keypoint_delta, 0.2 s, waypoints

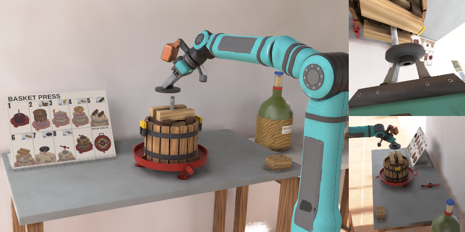R -12 313 1668, -62 72 29, -42 0 -91, 41. Base. Camera 660, 1 26 97, 100 -4 0

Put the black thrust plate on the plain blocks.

R518512510504500499507500520 B500500500
